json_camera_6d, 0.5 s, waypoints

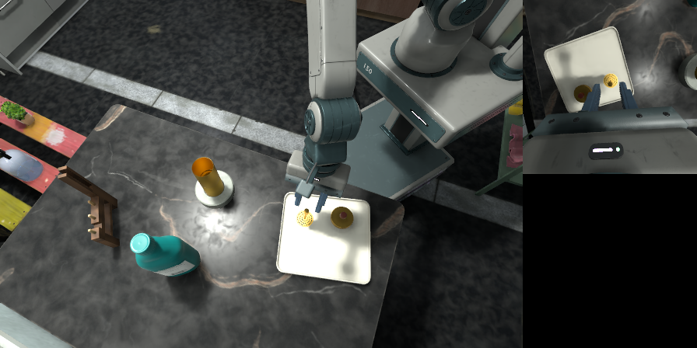R 102 62 619, -4 66 75, -93 -30 21, 35. Camera 700, -7 -43 -90
{"arm": {"position": [0.102, 0.062, 0.619], "rotation": [-0.362, 0.692, -0.624, -0.931, -0.298, 0.210], "gripper": 0.035}}

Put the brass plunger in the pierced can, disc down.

{"arm": {"position": [0.103, 0.080, 0.649], "rotation": [-0.362, 0.692, -0.625, -0.931, -0.298, 0.210], "gripper": 0.035}}
